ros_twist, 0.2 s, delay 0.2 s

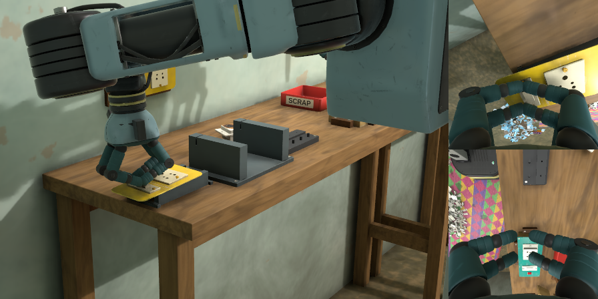R 394 -432 144, 0 0 -100, 100 0 0, 14, tips 19 -15 109, 19 15 109, -19 15 109, -19 -15 110. L 450 155 26, -11 0 -99, -39 -92 5, 0, tips 19 5 109, 19 -7 109, -19 -5 108, -19 5 108. Base. Camera -313 898 434, 59 -75 -31, -79 -62 0

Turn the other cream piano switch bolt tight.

right_twist: {linear: {x: 0.000, y: 0.000, z: 0.000}, angular: {x: 0.00, y: 0.00, z: 0.00}}
right_gripper: {position: 0.013}
right_thumb: {thumb_x: 0.000, thumb_y: 0.000, thumb_z: 0.000}
right_index: {index_x: 0.000, index_y: 0.000, index_z: 0.000}
right_middle: {middle_x: 0.000, middle_y: 0.000, middle_z: 0.000}
right_ring: {ring_x: 0.000, ring_y: 0.000, ring_z: 0.000}
left_twist: {linear: {x: -0.001, y: 0.004, z: 0.005}, angular: {x: 0.00, y: 0.00, z: 0.00}}
left_gripper: {position: 0.000}
left_thumb: {thumb_x: 0.000, thumb_y: 0.000, thumb_z: 0.000}
left_index: {index_x: 0.000, index_y: 0.000, index_z: 0.000}
left_middle: {middle_x: 0.000, middle_y: 0.000, middle_z: 0.000}
left_ring: {ring_x: 0.000, ring_y: 0.000, ring_z: 0.000}
cmd_vel: {linear: {x: 0.000, y: 0.000}, angular: {z: 0.00}}
